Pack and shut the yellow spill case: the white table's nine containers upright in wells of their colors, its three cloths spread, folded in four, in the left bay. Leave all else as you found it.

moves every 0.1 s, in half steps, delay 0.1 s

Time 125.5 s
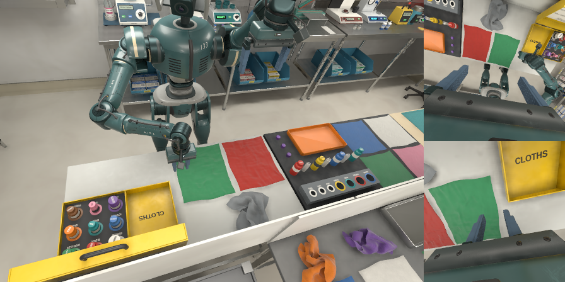C552 R496703369502600495404500471040e423658394 L550590390499600500405499470110e562572454

B500514500
B500508500
hold
hold
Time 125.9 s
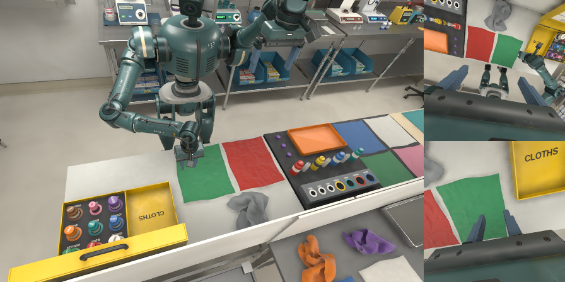C552 R502703371502600495404500470040e430658396 L557590392499600500405499470110e569572456

hold
hold
hold
hold
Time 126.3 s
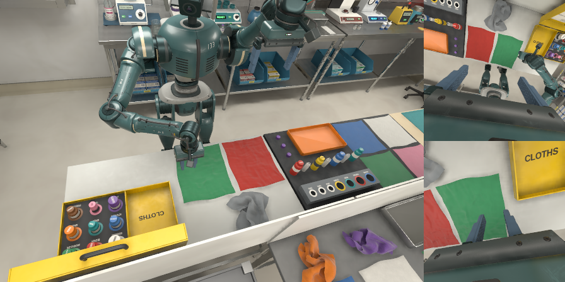C552 R502703371502600495404500470040e430658396 L556590392499600501405499470110e569572456

L497502497499500502500
L490506494499500504500
L483512489498500509500
L475518484498502514500
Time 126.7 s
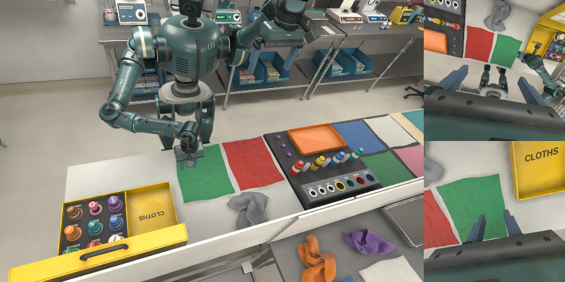C552 R502703371502600495404500470040e430658396 L556591392498600500405498470110e569572456

L464520480496502520500
L454522477495500525500
L445524475497498529500
L435524474497498534500
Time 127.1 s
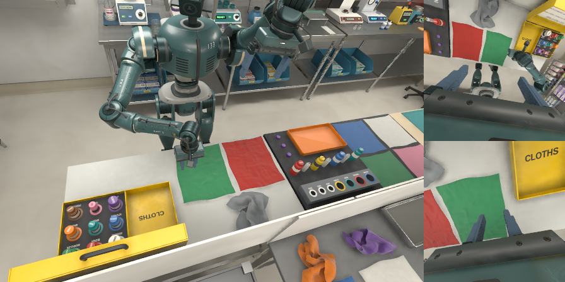C552 R502703371502600495404500470040e430658396 L548595387484599497406484471110e571574454

L424520475499496541500
L416512479500494547500
L411502482503490552500
L408490485508488559500
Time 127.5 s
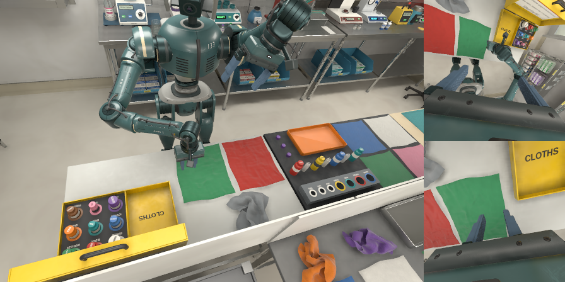C552 R502703371502600495404500470040e430658396 L532599382456590496415457469110e575579451

L408476491514486564500
L413460494518484568500
L422444497526482572500
L436434498534480574500
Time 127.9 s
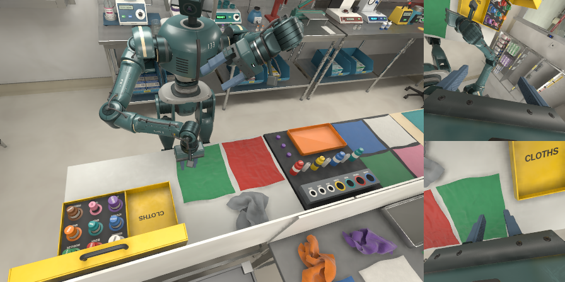C552 R502703371502600495404500470040e430658396 L513594379421561496446428456110e582586447

L453430497546478576500
L471434494557478575500
L489444485567480573500
L504460477577480567500
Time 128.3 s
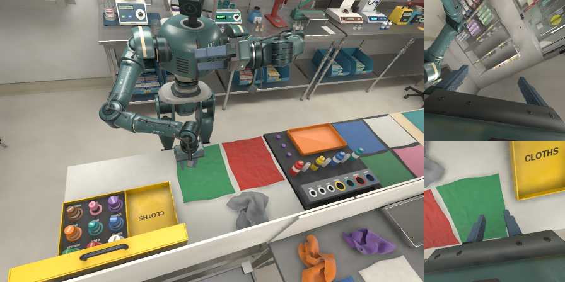C552 R502703371502600495404501470040e430658396 L502580378401513494496432427110e590596445

L517480467586482565500e539548504
L526504459596482563500e538546508
L532532453603484558500e538548511
L534558453604484551500e535548511
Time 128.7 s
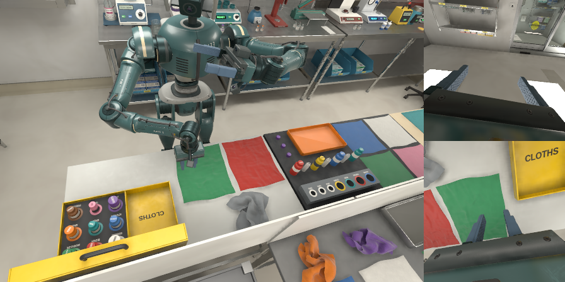C552 R502703371502600495404501470040e430658396 L504574373405477478526485405110e598607445

L529584456603482543500e531540513
L520606461599478529500
L512618471589476513500
L511622478580472502500
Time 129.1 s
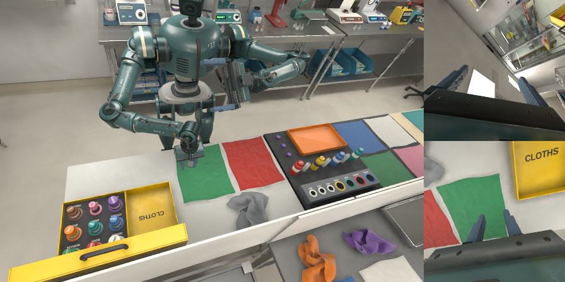C552 R502703371502600495404501470040e430657396 L511592362422478442528571436110e605616448

L517620483575468498500
L526614485577462505500e494492498
L533602492578456516500
L538588495575452526500
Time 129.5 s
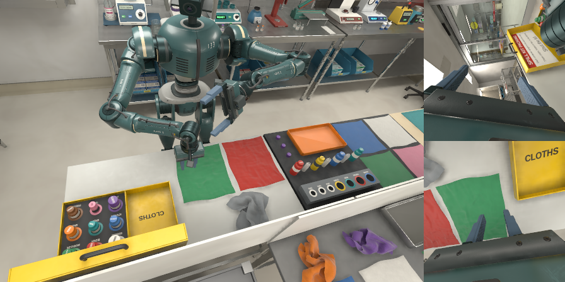C552 R502703371502600495404500470040e430658396 L514617358438517423533594494110e605616449

L540576500567448533500
L541568504558446534500
L542564509554444532500
L542560515549442531500
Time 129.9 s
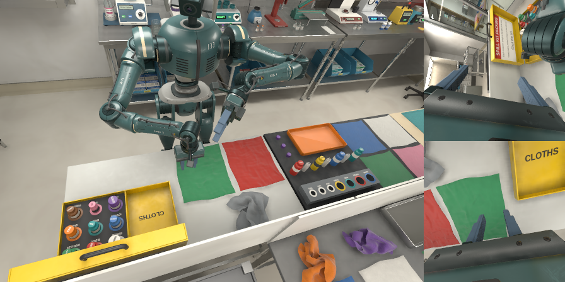C552 R502703371502600495404500470040e430658396 L523635358460545420502587549110e604619447

L543558518545440530500e495522490
L543558521541438529500e493526489
L544562522539438528500e498532493
L547566524538438530500e498532496
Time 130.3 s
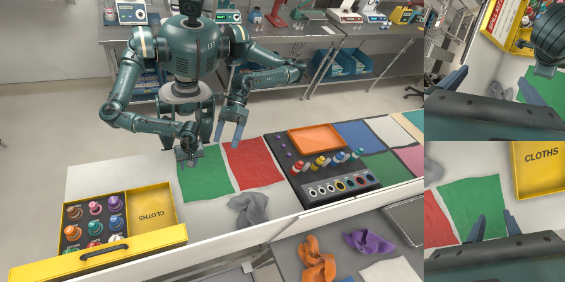C552 R502703371502600495404501470040e430658396 L532648361480565427457561566110e603623445

L549576526538438530500e498538496
L548582527538438527500e500546497
L542586531536438525500e500550500
L538592535536440523500e500552503
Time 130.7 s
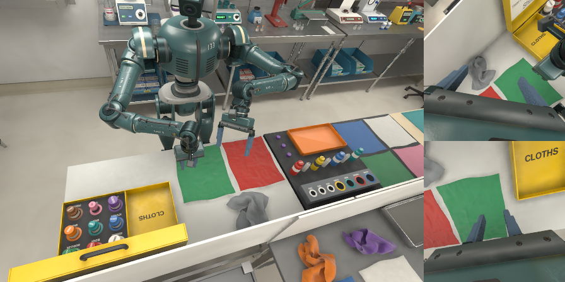C552 R502703371502600495404501470040e430658396 L542664367494582443419530550110e603632444

L537588537536444520500e500550506
L535584540534448516500e501550508
L529574540531452513500e499544507
L523566541528456510500e501542511
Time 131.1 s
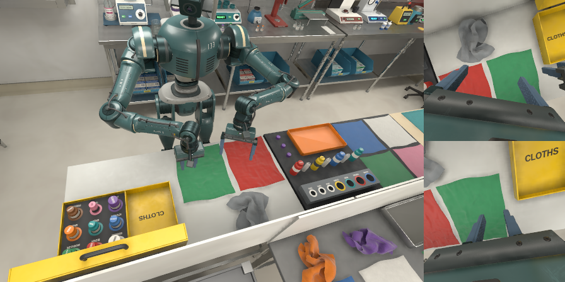C552 R502703371502600495404500470040e430658396 L550684375500594466401506516110e603643445

L521558537523460507500
L518548534520466504500
L514540533519472503500
L511534527516476503500
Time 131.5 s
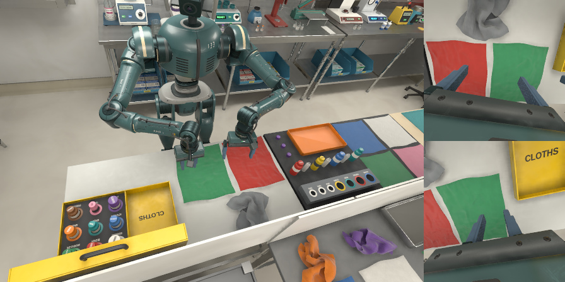C552 R502703371502600495404500470040e430658396 L555697383502599484401499486110e603650447

L509526521512482502500e498522506
L506518515510488501500
L502510510506492500500
hold
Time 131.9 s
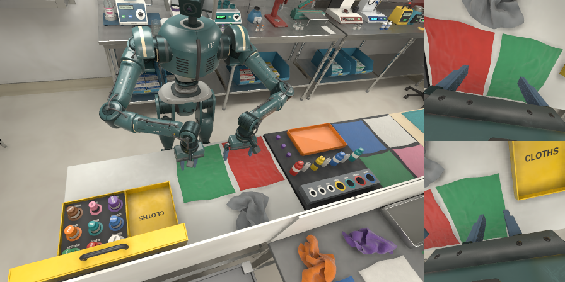C552 R502703371502600495404500470040e430658396 L557703388501600494404500472110e603655449

hold
hold
R500504497500492500496 L501504496500508500460
R501508493500484500500 L499510492502516501460
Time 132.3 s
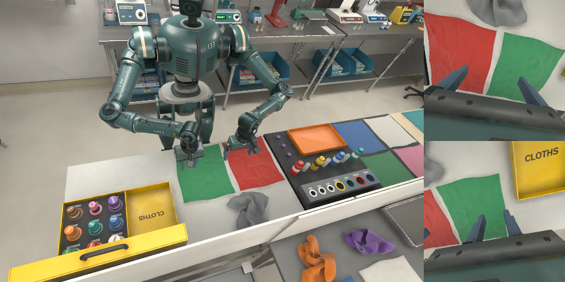C552 R502703371502600495404500470040e430658396 L557703389502600495404500470110e603655449

R500512487502476501500 L498518487502524501460
R500514484502468501500 L498522487500532500460
R500516484502466501500 L499524486501534498460
R500516484502466501500 L497524485501536498460
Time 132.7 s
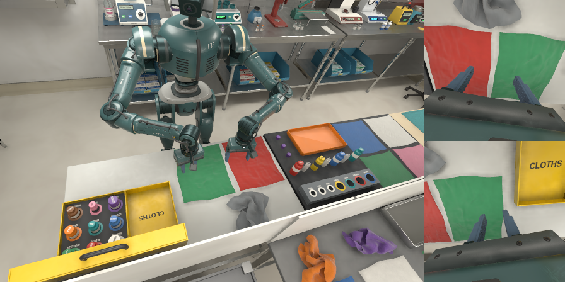C552 R502705369502600496411500454036e430658396 L557706386501600495401500487083e602655448

R499516483500464500500 L497524485502536501462
R499516483500464500500 L499524486502534501500
R500516484502466501500 L499524486501534498500
R501516483502466501500 L497524485501536498500
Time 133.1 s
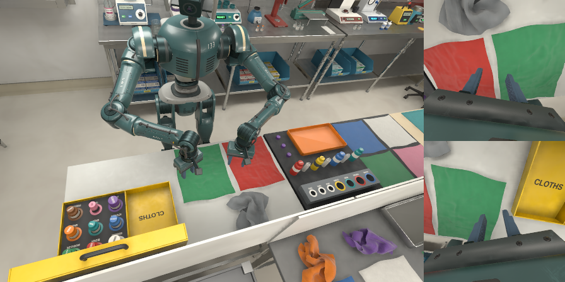C552 R502709365502600497426500432036e431658396 L556712383500600496401500514047e599657446

R501516483499466502500 L497524485500536500500
R500516484499466502500 L500524484502534501500
R499514486502466501500 L499524486502534501500
R499514486502464501500 L497524485501534498500
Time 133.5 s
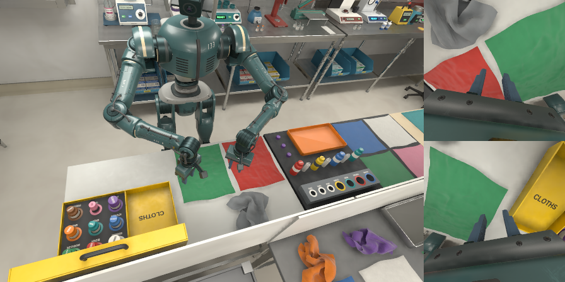C552 R502712362501600498446499416036e434658396 L556717380500600497408501539036e596658444

R500516487502464501500 L497524485501534498500
R502516488502466501500 L497522485500536500500
R501514490502466501500 L499522486502536501500
R499516489500466500500 L499522486502534501500
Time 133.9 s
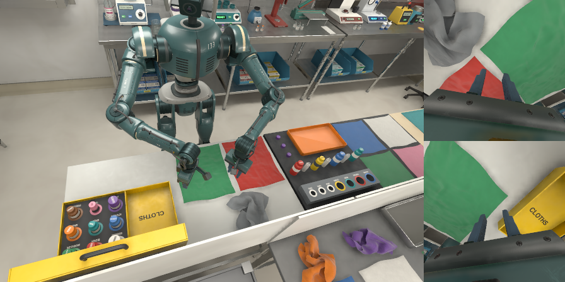C552 R502715359501600499467500406036e436658395 L556722377500600498419501559036e592659442

R499522489500466500500 L500524484500534500500
R499530489502464501500 L499524483500536500500
R500538487500464500500e514504502 L497524485501536498500e478498486
R501548490500466500500e513508503 L497524485501534498500
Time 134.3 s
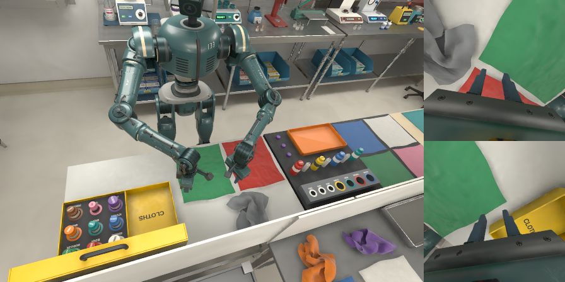C552 R502720356500600500496500400036e438658396 L556727373499600499441500580036e588660440

R500550494500466500500 L499522483500534500500
R501548498500466500500 L499522486502534501500
R500536500500474500500 L499516489500526500500
R499524502500484500500 L498512493500516500500
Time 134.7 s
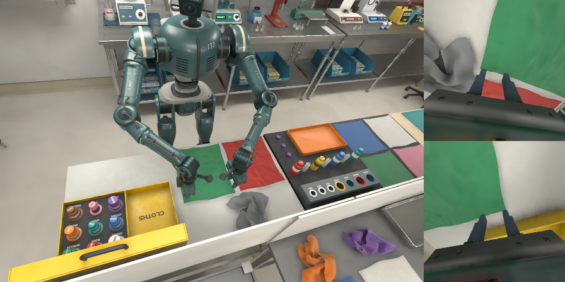C552 R502731355500600500522500402036e441661396 L555732370500600500463500593036e583660437

R500510500498492499500 L500506497500508500500
hold
hold
R502506501 L500504500
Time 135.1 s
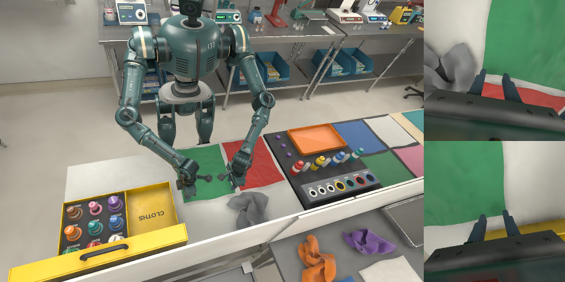C552 R502734355500600500529500404036e442662397 L555734369500600500471500596036e581661437

R502512501 L502512501
R502520501 L500520503
R500526500 L500524503
R500522500 L500520503
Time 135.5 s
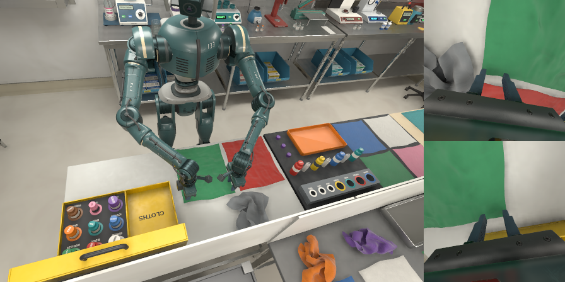C552 R502736355500600500529500404036e443663397 L555736369500600500471500596036e581662437

R500514500 L502514501
L500506500
hold
hold
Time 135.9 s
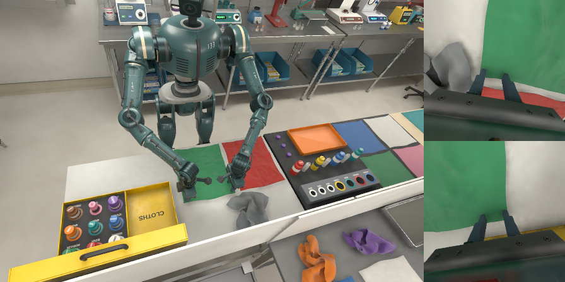C552 R502740355500600500529500404036e444665398 L555740370500600500471500596036e580663437

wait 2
R500502500 L500502500
R500506500 L500506500
R500508500 L500508500
R500508500 L500506500
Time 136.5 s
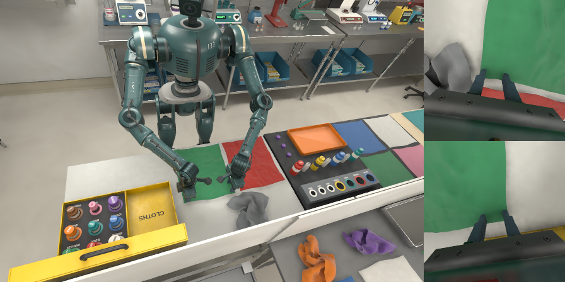C552 R502740355500600500529500404036e444665398 L555740369500600500471500596036e579664437

R500506500 L500506500
R500506500 L500508500
R500506500 L500508500
R500508500 L500506500
